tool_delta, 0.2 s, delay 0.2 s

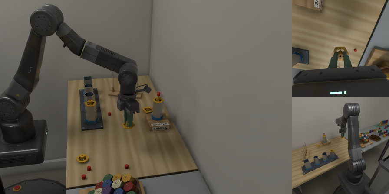R -49 709 997, 1 100 0, 51 0 -86, 17. Base. Camera 1672, 2 50 86, 100 -4 0

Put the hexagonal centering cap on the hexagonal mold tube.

R491397487500499492490
